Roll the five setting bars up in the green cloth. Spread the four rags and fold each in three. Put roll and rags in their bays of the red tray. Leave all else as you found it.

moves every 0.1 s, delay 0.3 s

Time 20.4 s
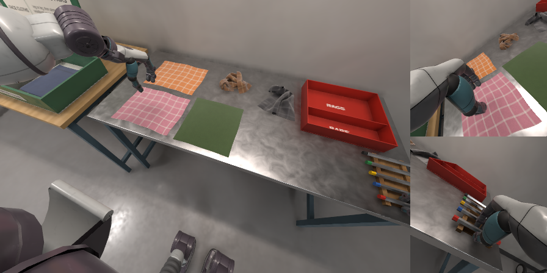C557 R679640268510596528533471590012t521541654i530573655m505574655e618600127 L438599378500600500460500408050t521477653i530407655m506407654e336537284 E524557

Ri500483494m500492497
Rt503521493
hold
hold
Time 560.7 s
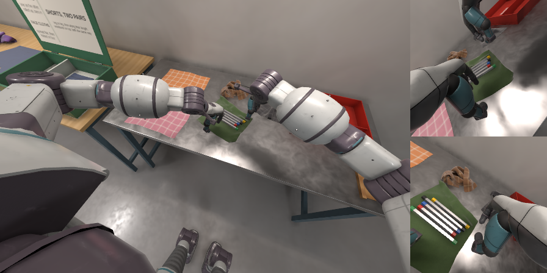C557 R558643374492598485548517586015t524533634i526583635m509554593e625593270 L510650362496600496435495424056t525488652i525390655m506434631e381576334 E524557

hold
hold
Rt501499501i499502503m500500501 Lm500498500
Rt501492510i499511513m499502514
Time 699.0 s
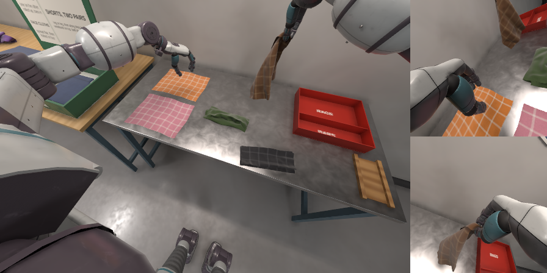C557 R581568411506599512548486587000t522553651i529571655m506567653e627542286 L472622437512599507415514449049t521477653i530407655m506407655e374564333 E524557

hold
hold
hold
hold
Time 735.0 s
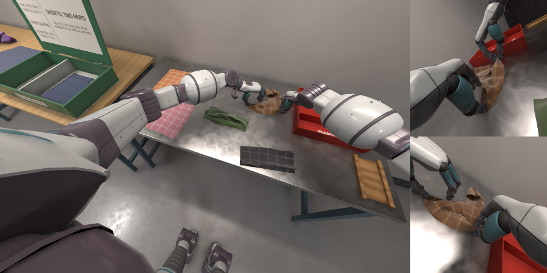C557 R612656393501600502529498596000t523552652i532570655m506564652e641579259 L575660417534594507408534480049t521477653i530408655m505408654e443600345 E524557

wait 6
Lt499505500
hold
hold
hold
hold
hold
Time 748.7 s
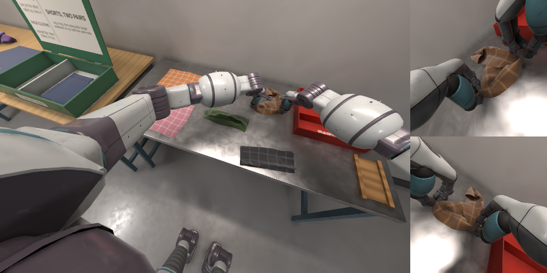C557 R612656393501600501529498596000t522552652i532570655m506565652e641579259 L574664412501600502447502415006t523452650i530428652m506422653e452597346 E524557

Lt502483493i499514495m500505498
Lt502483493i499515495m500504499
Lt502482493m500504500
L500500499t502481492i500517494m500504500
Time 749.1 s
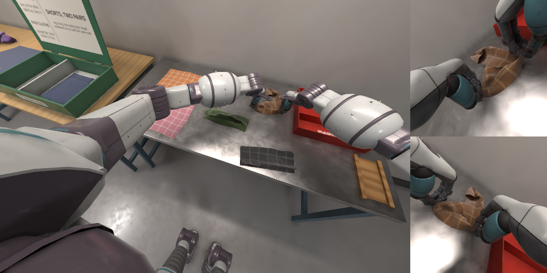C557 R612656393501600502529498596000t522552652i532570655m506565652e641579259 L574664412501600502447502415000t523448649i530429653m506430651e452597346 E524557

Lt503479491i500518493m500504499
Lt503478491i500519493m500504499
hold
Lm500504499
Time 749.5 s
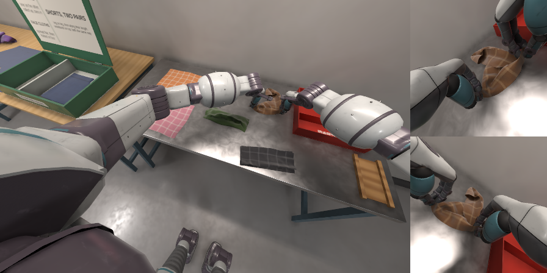C557 R612656393501600501529498596000t522552652i532570655m506565652e641579259 L574663411501600502447502415000t522447650i529429653m506433651e452597346 E524557

Lt503477490i500521492m500505498
hold
hold
Lt503476489i498521491m501505498
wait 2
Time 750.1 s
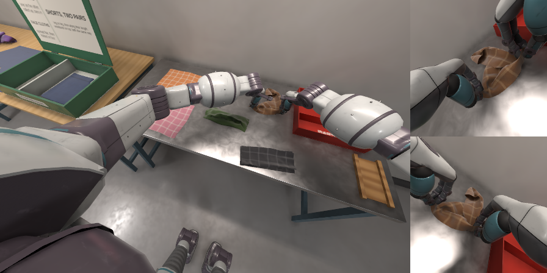C557 R612656393501600501529498596000t522552652i532570655m506565652e641579259 L574663411501600502447502415000t522447650i531431654m506435651e452597346 E524557

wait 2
R501499501 L500499500
R501498501 L500496500
R501496501 L500492501
R500495501 L500490502
R501494501 L500488502
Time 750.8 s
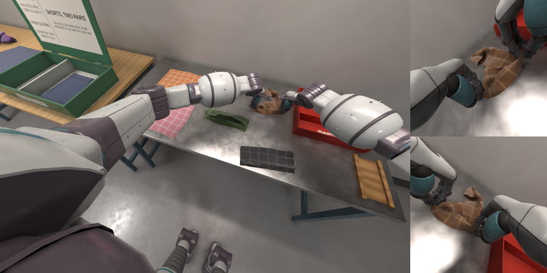C557 R612656393501600501529498596000t522552652i532570655m506565652e641579259 L574663411501600502447502415000t522447650i532431654m506435652e452597346 E524557

R501494501 L501487502
R502494502 L501485503
R501493502 L501485503e501491505
R502490503 L501483504e501490506
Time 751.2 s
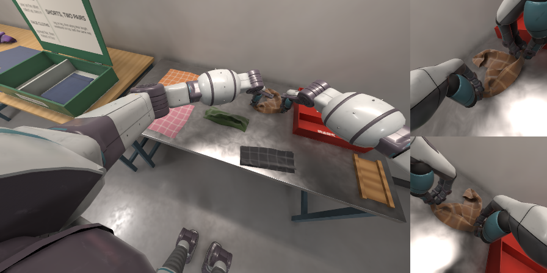C557 R612654393501600502529498596000t522552652i532570655m506565652e641578259 L574659412501600502447502415000t522446650i532431654m506435652e451595347 E524557

R502486505501499500500 L501481504500499500500e501490505
R503482507 L501479506501499500500
R504477509501498500500 L502476508501499499500
R505474511502498499500e502486505 L501474509501498499500
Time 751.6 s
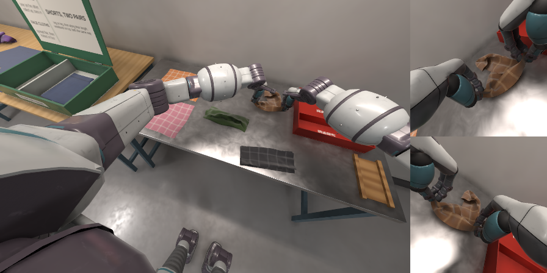C557 R612651394501600502529498596000t522552652i532570655m506565652e641577259 L574654413501600502447502415000t522446650i532431654m506435652e451592349 E524557

R506473512502497499500e502485505 L501474509502498499500
R506469513502497500500e502485505 L502471510502498499500
R506468513502497500500e501486505 L502470510502498499500
R506468513503498499500e501487505 L502470510502498499500
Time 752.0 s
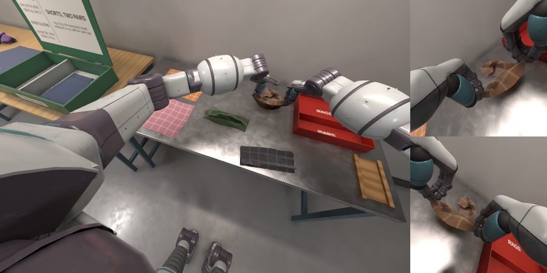C557 R614642398501600504526496596000t522552652i532570655m506565652e642573261 L575643416502600503449504414000t522446650i532431654m506435652e452588351 E524557

R506469513503498499500e500487505 L502469510503498499500
R505470513502498500500e500487506 L502471510503498499500
R505470512502498500500 L503472509502498499500
R505472511502499499500 L503473509502498499500
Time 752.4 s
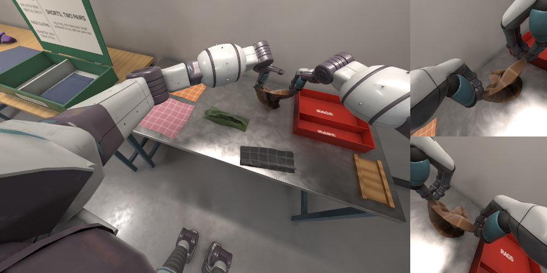C557 R617629404502600507522493597000t522552652i532570655m506565652e642566263 L576631420504600506451507413000t522446650i532431654m506435652e452583353 E524557

R506471511503500499500 L503471509502499499500
R505470511503500500500 L503470509502499499500e504484505
R505469511502499500500 L502469510502498499500e504483505
R505468511502499499500 L503468510503498499500e505484504
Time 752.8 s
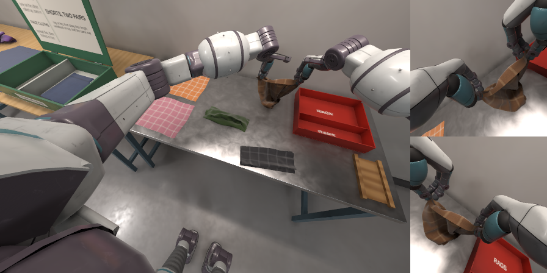C557 R619616409502599510520490597000t522552652i532570655m506565652e642561265 L577619424505599510454511412000t522446650i532431654m506435652e454578355 E524557

R505469511503500499500 L503468510503498499500e506485504
R504469511503500499500 L503470509502498499500e506486504
R505470511503500499500 L503470510502498499500e506486503
R505470511 L503472509502499499500e505486503
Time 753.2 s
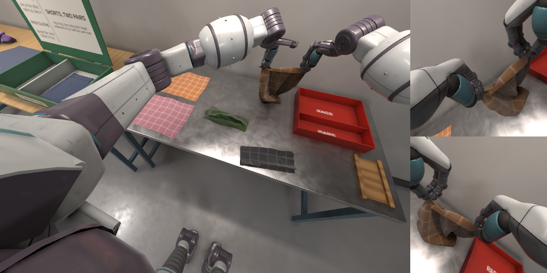C557 R621603414503599514519486597000t522552652i532570655m506565652e641556268 L578605429506599513456515411000t522446650i532431654m506435652e456572357 E524557

R504474509502500500500 L502472508503499499500
R503478508502499500500 L502478507502499499500
R503480507 L502480507502499499500
R502483506502500499500 L502483505
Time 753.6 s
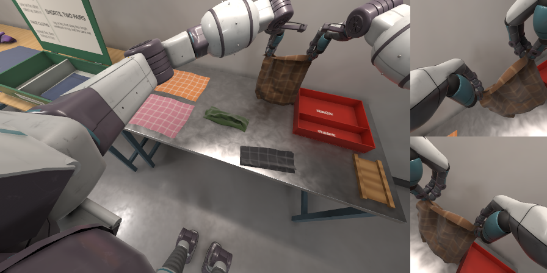C557 R623590418504598517519482597000t522552652i532570655m506565652e640551271 L579593433508598516459518411000t522446650i532431654m506435652e458566358 E524557

R502489504e499492502 L501489503501499500500
R501494502 L501494502
hold
hold
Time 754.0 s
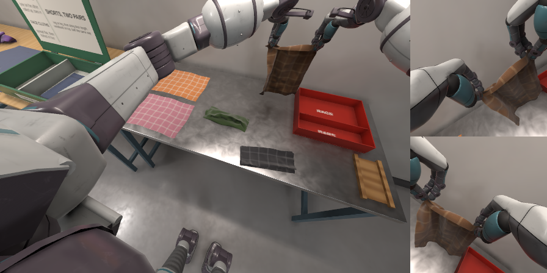C557 R624582421504598520518480596000t522552652i532570655m506565652e639548273 L580584435508598519460520411000t522446650i532431654m506435652e460562359 E524557

hold
hold
hold
hold
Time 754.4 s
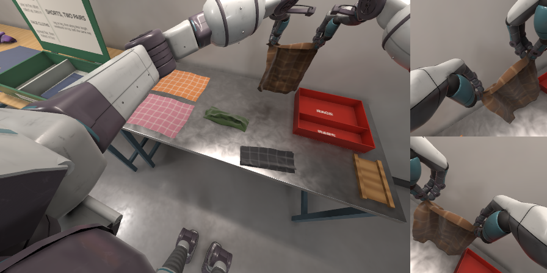C557 R624580422504598520518479596000t522552652i532570655m506565652e639547273 L580583436508598519461521410000t522446650i532431654m506435652e461561359 E524557

hold
hold
hold
hold
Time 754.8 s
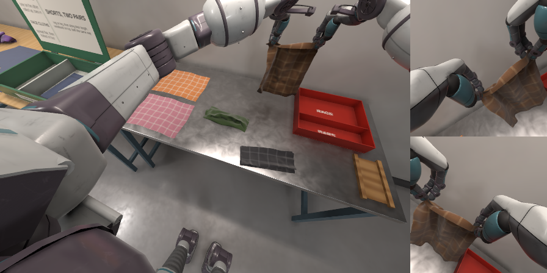C557 R624580422504598520518479596000t522552652i532570655m506565652e639547273 L580583436508598519461521410000t522446650i532431654m506435652e461561359 E524557

hold
hold
hold
hold
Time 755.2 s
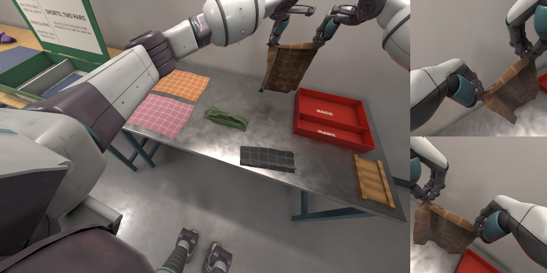C557 R624580422504598520518479596000t522552652i532570655m506565652e639547273 L580583436508598519461521410000t522446650i532431654m506435652e461561359 E524557

hold
hold
hold
hold
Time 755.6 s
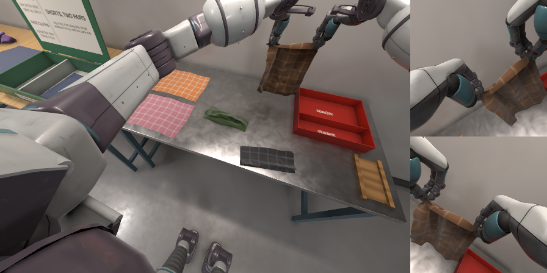C557 R624580422504598520518479596000t522552652i532570655m506565652e639547273 L580583436508598519461521410000t522446650i532431654m506435652e461561359 E524557

hold
hold
hold
hold
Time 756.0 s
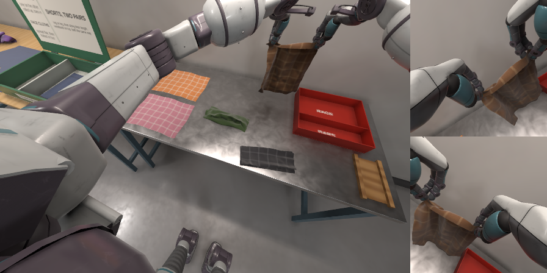C557 R624580422504598520518479596000t522552652i532570655m506565652e639547273 L580583436508598519461521410000t522446650i532431654m506435652e461561359 E524557

hold
hold
hold
hold
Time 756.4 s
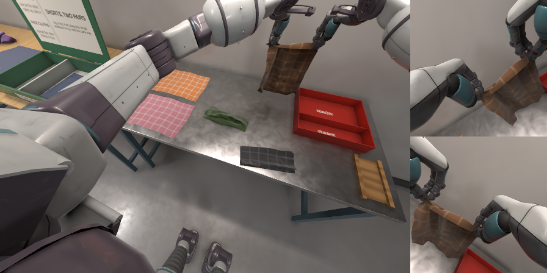C557 R624580422504598520518479596000t522552652i532570655m506565652e639547273 L580583436508598519461521410000t522446650i532431654m506435652e461561359 E524557

hold
hold
hold
hold
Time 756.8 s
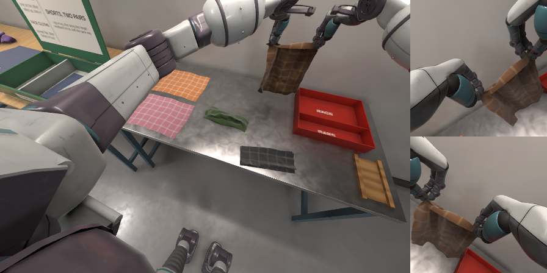C557 R624580422504598520518479596000t522552652i532570655m506565652e639547273 L580583436508598519461521410000t522446650i532431654m506435652e461561359 E524557

hold
hold
hold
hold
